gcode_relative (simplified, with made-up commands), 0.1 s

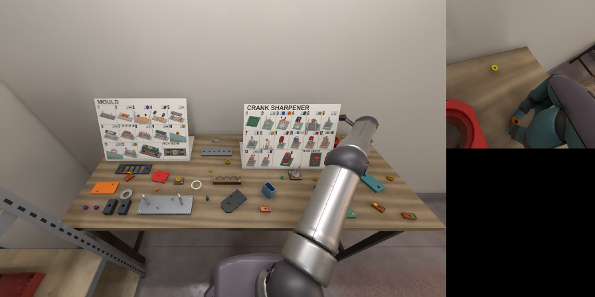R 660 -522 795, 5 3 -100, 50 -87 0, 1, tips 15 35 124, 16 58 126, 6 44 64, -10 41 57, -22 41 52. Base. Head 0 45. Camera 24 152 1418, 71 0 -71, 0 -100 0

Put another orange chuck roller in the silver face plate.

G91 G1 X0.0 Y0.0 Z15.6 A0.0 B0.0 C0.0 S0.0
